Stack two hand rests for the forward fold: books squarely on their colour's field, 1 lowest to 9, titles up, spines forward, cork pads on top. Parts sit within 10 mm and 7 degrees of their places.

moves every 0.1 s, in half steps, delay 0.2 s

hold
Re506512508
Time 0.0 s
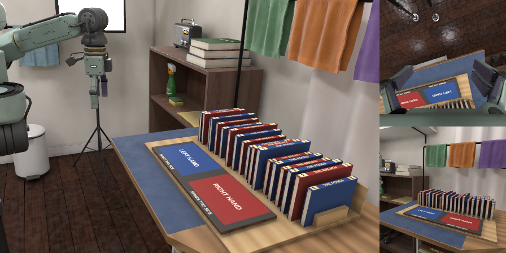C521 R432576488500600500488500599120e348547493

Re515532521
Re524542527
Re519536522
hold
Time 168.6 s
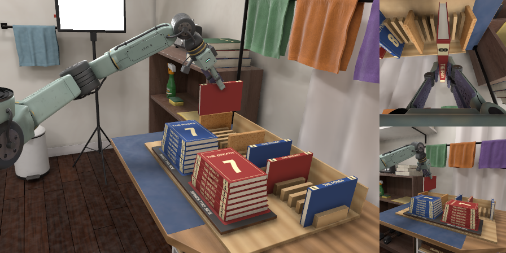C521 R530564523558577527466493594015e415560493

R497494439520530493500e473520509
R498498437520532493500e471520509
R497504433522532494500
R496508431522530494500
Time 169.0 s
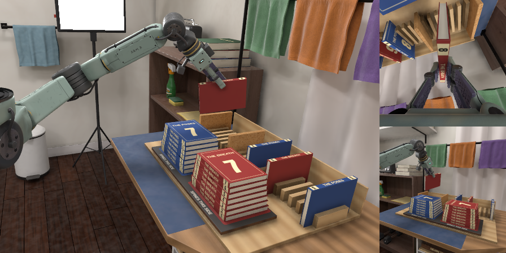C521 R529561510567570524486480597015e409564495

R497510427520532493500
R497510427520532495500e478520505
R495512426520530495500
R493516424522530494500
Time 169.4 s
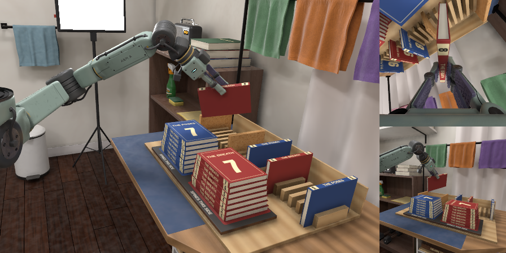C521 R529563495576563519507464593015e404569496

R493516426520530493500
R493516424520530493500
R492516421520530493500e487520503
R491516423523532492500e485516502
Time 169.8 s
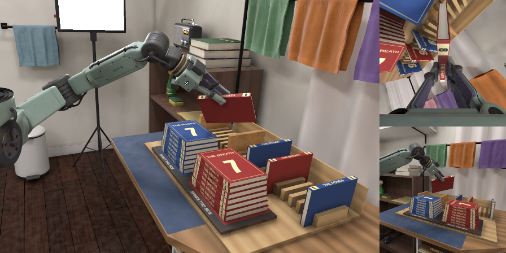C521 R527566478582556511525449582015e401574497

R489518423523532492500
R491520425520530493500
R491518425522532494500
R490520427523532492500
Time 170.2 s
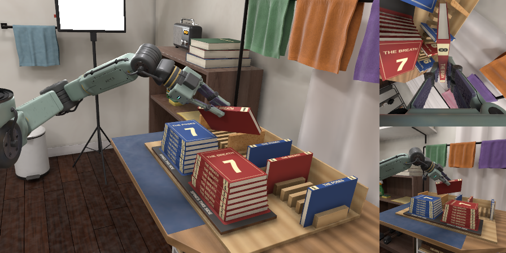C521 R526570462586550501538434565015e399578497

R491520433521532491500
R491518440521532491500e499512498
R493516447520528493500e496504501
R493512457518524494500
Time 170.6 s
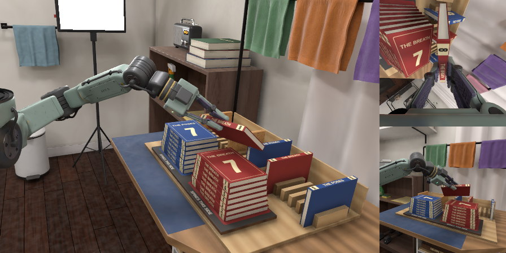C521 R524574446588546488547423543015e399583497

R494510467512518495500
R497508479507512496500
R499510489505506497500
R499512498
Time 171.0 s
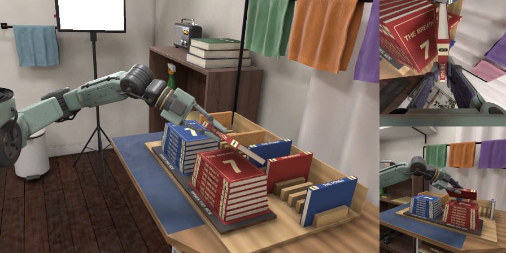C521 R523577438587545479549417526015e399584497

R499510502
hold
hold
hold
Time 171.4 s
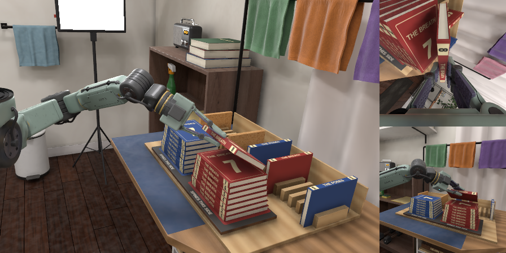C521 R523579437587545478549416524015e399585496

R500512500
R502524501500502500518
R502518501
R500506500
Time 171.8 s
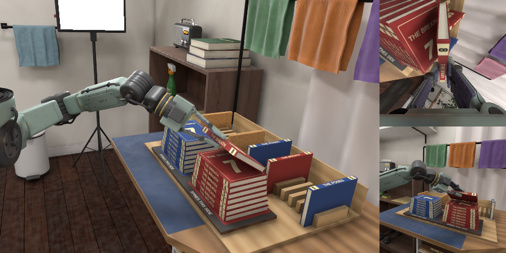C521 R523582437587545478549416523016e399587496

hold
hold
hold
R498502499
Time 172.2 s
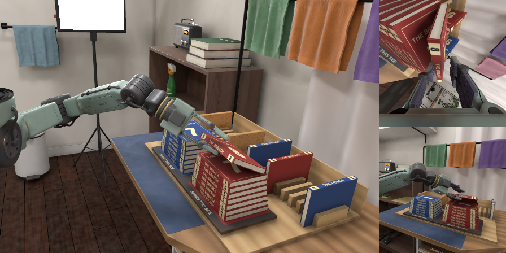C521 R523583437587545478549416523033e398587496

R495512497497500505500
R489522495493500511500
R485528494494500513500
R482530491495500511500
R478526488496500507500
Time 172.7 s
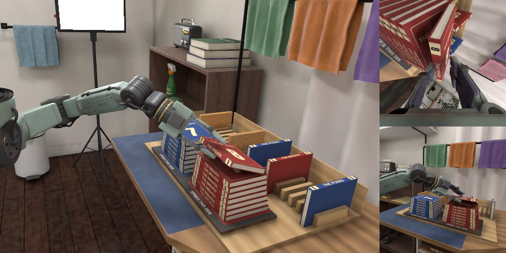C521 R521587436584549476554420526033e398588496

R476520488e479504501
R479512484e485500500
R492504483
R512500493
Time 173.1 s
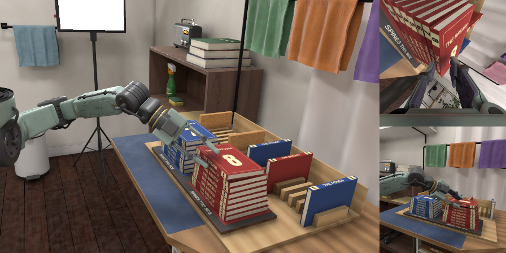C521 R516591433582551475557422527033e395589496

R527494507
R517488507
R498482499500498500500
R494476500495492503500
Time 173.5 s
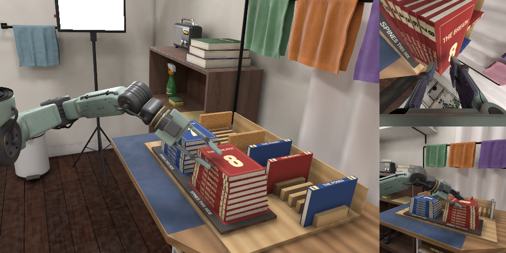C521 R519590433582552475557422527033e398588496

R500472508488486507500
R512472518483478508500
R520474526481472509490
R527476530481470509500e529468499
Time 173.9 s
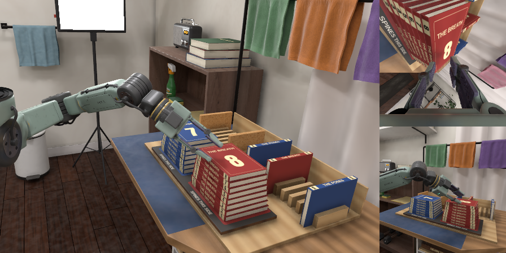C521 R519585435582553480557427539033e400585496

R533480533481468509500
R538482535481468508500
R540484537481466508500
R540490535481466508500
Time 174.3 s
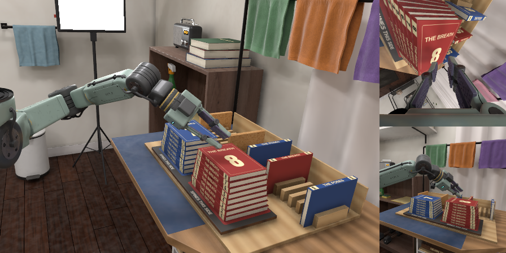C521 R526580442582557491550438561023e407579496

R540492535480466507500
R538496535482466506500e537482491
R538498535482466506500e538480489
R537502533482468506500e538480487
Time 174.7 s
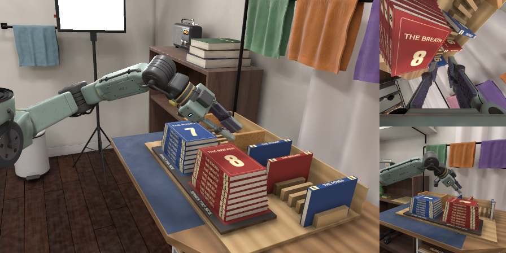C521 R535578450579561502535451580023e416575494

R537504533481468508500
R536506534481466508500
R534510534481466508500
R536514534482466506500
